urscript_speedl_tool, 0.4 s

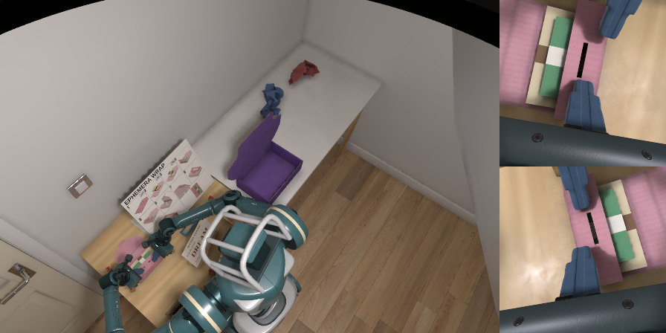R -399 1601 448, -37 83 -41, -76 -2 65, 0. L -458 1613 395, 30 87 39, 79 0 -61, 0. Base. Camera 2461, 2 86 50, 100 -2 0

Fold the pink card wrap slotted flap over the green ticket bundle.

speedl(in_tool([-0.014, -0.009, 0.016, 0.05, 0.00, -0.09]), a=5) # right
rq_move(255) # right
speedl(in_tool([0.000, 0.000, 0.000, 0.00, 0.00, 0.00]), a=5) # left
rq_move(253) # left
set_base([0.000, 0.000, 0.000])
